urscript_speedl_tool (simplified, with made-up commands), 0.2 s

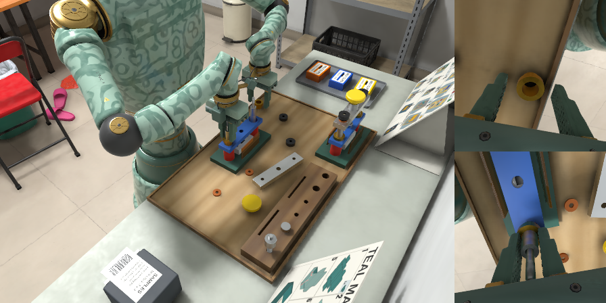R -23 705 767, 1 100 -1, 79 -1 -61, 21. L 80 787 1022, 0 100 0, -79 0 61, 54. Base. Camera 822, -3 71 70, 100 4 0

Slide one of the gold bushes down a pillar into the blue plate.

right: speedl(in_tool([0.001, 0.007, 0.003, 0.00, 0.00, 0.00]), a=5)
right: rq_move(207)
left: speedl(in_tool([0.000, 0.000, 0.000, 0.00, 0.00, 0.00]), a=5)
left: rq_move(129)
set_base([0.000, 0.000, 0.00])
